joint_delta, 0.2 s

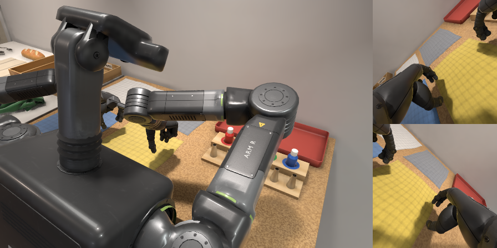R joints 121 3 -92 116 69 -92 107, 402 97 869, 1 0 -100, 99 11 1, 47, tips 15 16 125, 24 78 126, 6 77 126, -10 40 66, -21 39 60. L joints 103 90 -74 140 76 -74 47, 402 305 871, 1 0 -100, -99 12 -1, 46, tips 15 -16 124, 23 -77 125, 6 -78 125, -10 -40 66, -21 -39 60. Torso joints 139. Base. Camera -100 -305 1380, 71 43 -56, 54 -84 3

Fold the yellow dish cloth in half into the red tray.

R488494469506476516522501t500500500i500500500m500500500r500500500l500500500 L470508475511453535515501t500500500i500499500m500500500r500500500l501500499 B500500500
